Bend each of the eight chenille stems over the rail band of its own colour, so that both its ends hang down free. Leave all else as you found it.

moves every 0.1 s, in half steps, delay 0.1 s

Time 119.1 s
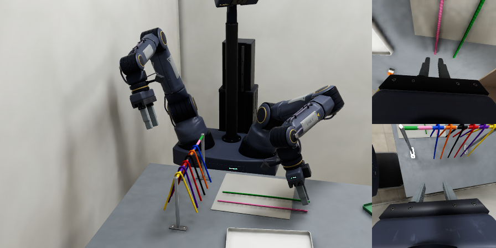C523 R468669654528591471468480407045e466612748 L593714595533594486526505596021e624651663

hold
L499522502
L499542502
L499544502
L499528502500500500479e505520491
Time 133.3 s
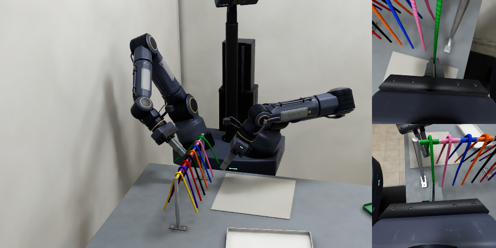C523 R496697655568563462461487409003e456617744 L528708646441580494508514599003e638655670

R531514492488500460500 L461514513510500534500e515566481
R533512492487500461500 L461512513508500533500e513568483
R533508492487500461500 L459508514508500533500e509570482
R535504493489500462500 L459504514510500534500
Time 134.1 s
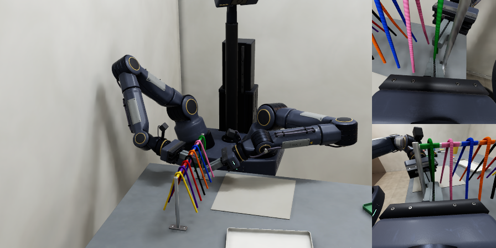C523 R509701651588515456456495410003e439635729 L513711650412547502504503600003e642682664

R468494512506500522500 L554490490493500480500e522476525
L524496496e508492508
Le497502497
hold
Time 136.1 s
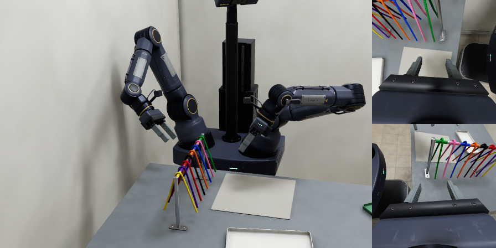C523 R483686669562566457467472410075e460613762 L548689650443581487519528594061e653657686

R474474526499500533500 L535456509482506473500e487456526
R485482519501500521500 L523472508488502482500
R494492509500500508500 L507488504
hold
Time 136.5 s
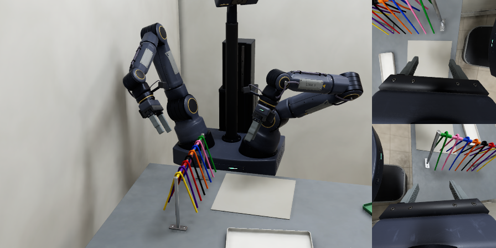C523 R478682673549576457473466410080e465612770 L554682652455587480526534590080e651648691

hold
hold
hold
hold
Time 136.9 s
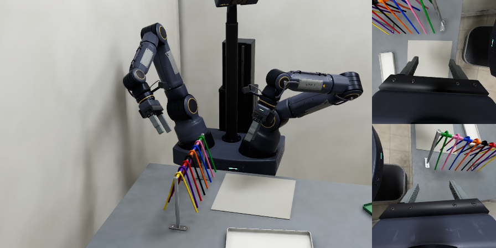C523 R478682673549576457473466410080e465612771 L553682652455587480526534590080e651648692

hold
hold
hold
hold
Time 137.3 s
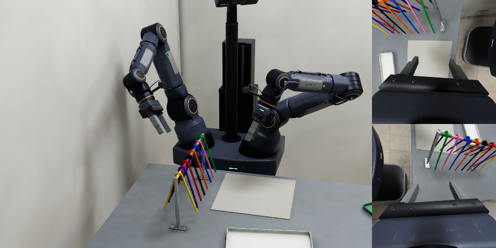C523 R478682673549576457473466410080e465612771 L553682652455587480526534590080e651648691

done
